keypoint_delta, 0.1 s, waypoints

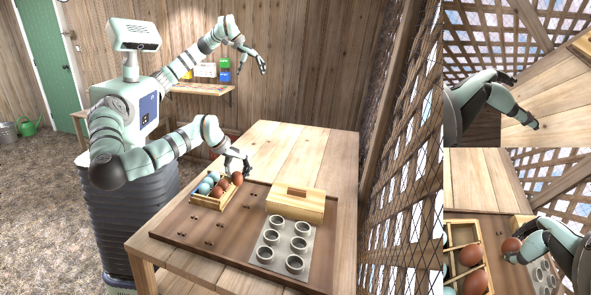R 41 437 721, 0 100 -4, 98 0 18, 33, tips 13 15 105, 18 60 106, 3 61 106. L 115 163 1076, 0 100 0, -99 0 14, 81, tips 13 10 103, 18 -89 104, 3 -90 105. Base. Camera 550, -1 42 91, 100 2 0

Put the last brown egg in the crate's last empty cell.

R489500528514501499485501501t500506499i500497500m500498499 L500500500500500500500500499 B500500500
